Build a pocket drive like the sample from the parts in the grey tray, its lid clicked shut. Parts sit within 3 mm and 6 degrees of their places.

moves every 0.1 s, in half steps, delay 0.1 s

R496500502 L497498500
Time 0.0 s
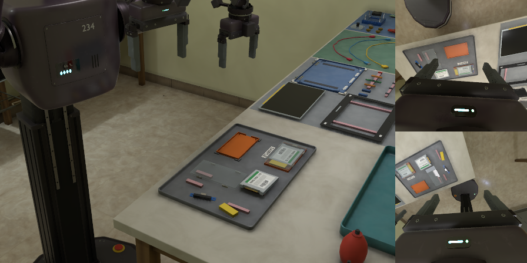C529 R482594496500600500424500435110e404533507 L532629585500600500576500565110e487548646

hold
L497502500497500500500
R496498499 L499506499496498502500
L501508496492496503500
L502512491489496504500e518528516
L502518489486494506500e524538521
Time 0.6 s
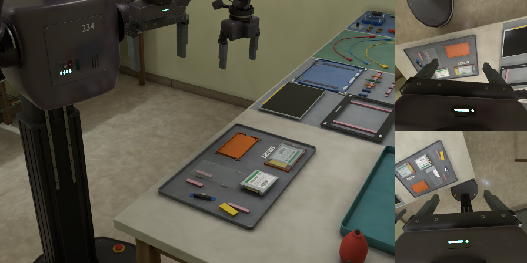C529 R482594496500600500424500435110e404533507 L532630585498600496575504566110e487549647

L503524484483494507500e527542521
L504530480482494508500e530548521
L503534473481494510500e534558519
L498538466479496511500e536566516
L495542458478498513500e540570512
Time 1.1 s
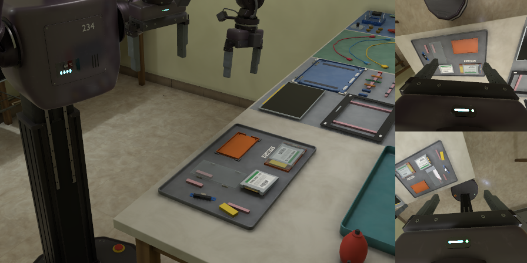C529 R482594496500600500424500435110e404533507 L534638579491598480570520568110e494562653

L493544448478498515500e546576506
L488546438480500514500e549580496
L480548429481504515500e553582485
L472546419482508514500e555580471
L465546413484512512500e554576463
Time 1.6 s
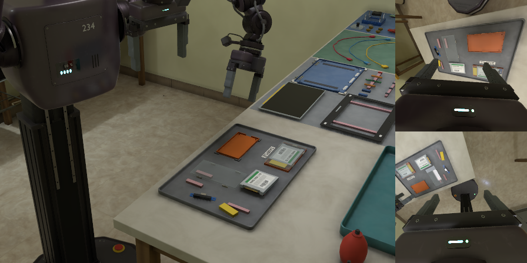C529 R482594496500600500424500435110e404533507 L532651564477589462566543562110e507583654

L458542409487514512500e556570448
L449538404491516510500e556564437
L443534401492518506500e554554427
L439532403495522503500e550542416
R496500502 L435528408497524500500e547528408
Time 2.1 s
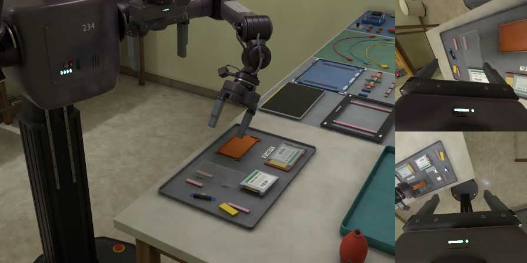C529 R482594496500600500424500435110e403533507 L520663538462582457568557547110e522602639

L435524416498524496500e541520403
L435524426501526493500e532510400
L437524436503528487500e526496398
L446522444503528481500e520482402
L456520456504530477500e511472406
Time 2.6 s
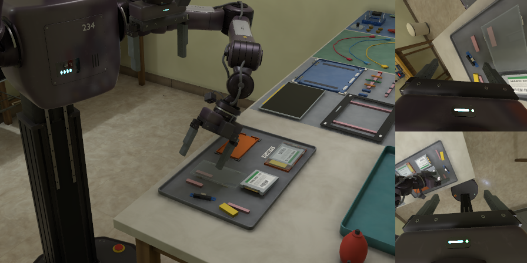C529 R482594496500600500424500435110e404533507 L503671515456584468580553528110e532606612

L468520469506532476500e505466410
L482520478505534473500e496460417
L495516488508536470500e495458421
L507512493508534470500e487456427
L517508496508532470500e485454439
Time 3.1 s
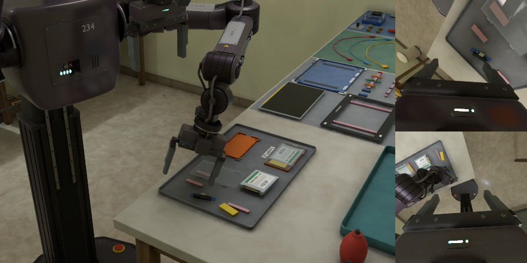C529 R482594496500600500424500435110e404533507 L496677507470594485595531502110e533596588

L523504501507530471500e481460446
L524500503507528474500e483460458
L526498504507522477500e482466463
L523494501506516481500e484472470
L518494500505512486500e487480475
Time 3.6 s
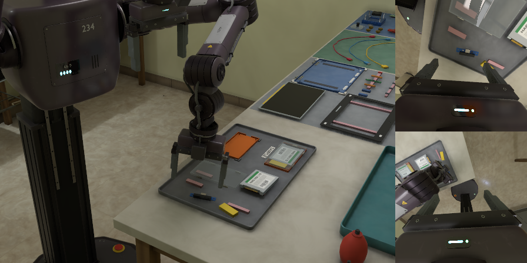C529 R482594496500600500424500435110e404533508 L503678507493600497597506476110e528584575

L510496501504508490500e492488485
L501498501
L499498501
hold
hold
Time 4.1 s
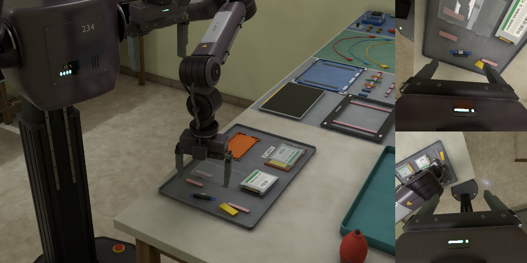C529 R482594496500600500424500435110e404533508 L506678507500600500595500470110e526581572

L497498500
hold
hold
L494496500
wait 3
L497498500500502500460
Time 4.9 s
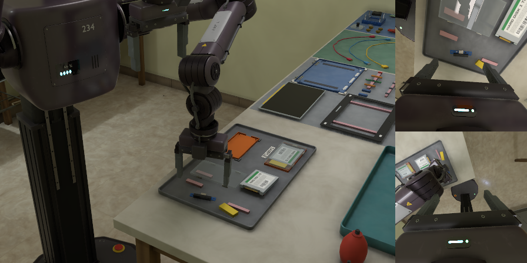C529 R482594496500600500424500435110e404533508 L506677507500600500596500470110e526581572

L497498500500502500460
L497500500500500500460
L497500500500500500460
L499498501500500500464
hold
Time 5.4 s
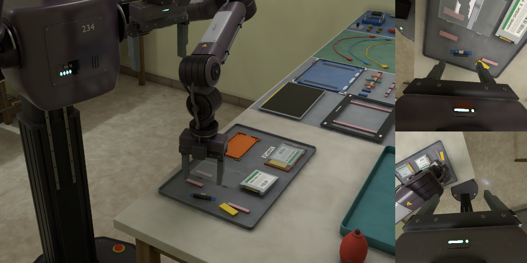C529 R482594496500600500424500435110e404533508 L506677507500600500595500470070e526581572

hold
hold
hold
hold
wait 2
L496502502
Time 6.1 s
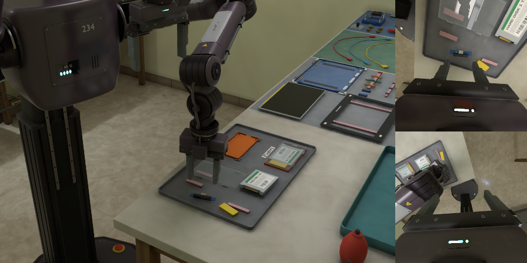C529 R482594496500600500424500435110e404533508 L506677507500600500595500470054e527581573

L493510505
L493520505
L496532502
L497542500
L497544500
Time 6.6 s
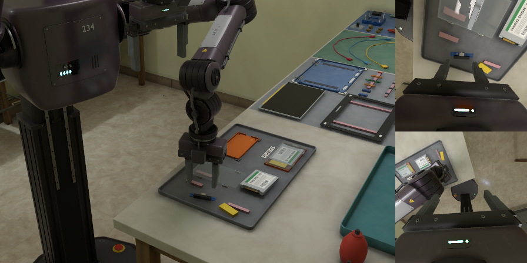C529 R482594496500600500424500435110e404533508 L505682507500600500595500470054e527584572

L497536500
L496524502
L497512500
hold
hold
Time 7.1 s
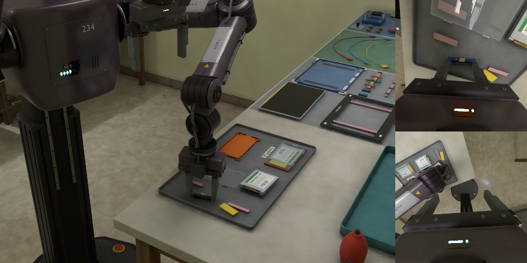C529 R482594496500600500424500435110e404533508 L505691507500600500595500470054e527589570

hold
R494500500 L497498500500500500482
R490500499 L497496500
R482498500 L497488500
R476498500 L499478504e497484500
R474500499 L506468521
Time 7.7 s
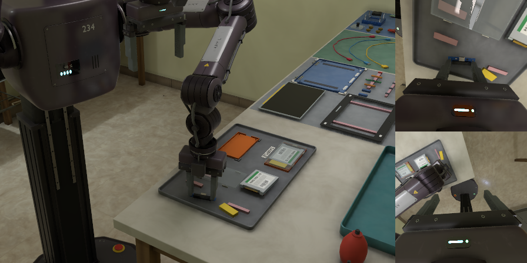C529 R480594496500600500424500435110e402533506 L505689507499600500595501470042e527588570

R476500500 L515464540500504500500
R476498503 L530476569500508500500
R476498500 L542488594501510499500
R476500500 L547494603500510500500
R476500500e480494496 L547498603500510500500e507502610
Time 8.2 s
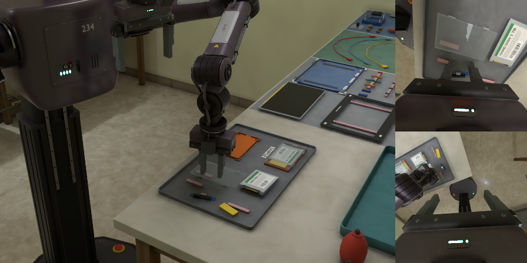C529 R474594495500600500424500435110e396531502 L513683525500600500593500464036e531584587

R474500499e477492501 L546500605501510499500e499506609
R473498497e479494500 L546498605501510499500e490516611
R474498499 L547498603501510499500e481524612
R476500500 L547500603500510500500
R476500500 L547504603500510500500
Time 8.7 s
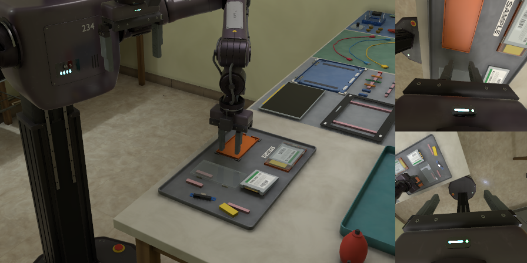C529 R468594495500600500424500435110e389530501 L527683554500600499589500455036e529588620

R474498499 L546510602501510499500
R474498499 L544512598501510499500
R476500497 L539512591501510499500
R476500497 L528510565e470522540
R474500499 L515506535501504499500e488502516
